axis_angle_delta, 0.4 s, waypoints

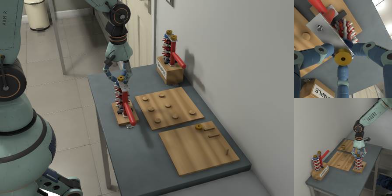R 346 69 156, 1 1 -100, -41 91 0, 32, tips 0 -24 147, 21 12 146, -21 12 147. Base. Camera 172 -846 771, 23 76 -61, 96 -29 0

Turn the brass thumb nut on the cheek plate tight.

position: 0.0 0.0 0.0; rotation: -0.01 0.00 1.00 49.3; gripper: 2.3; thumb: 0.0 0.5 0.0; index: -0.4 -0.2 0.0; middle: 0.4 -0.2 0.0
base: 0.0 0.0 0.0
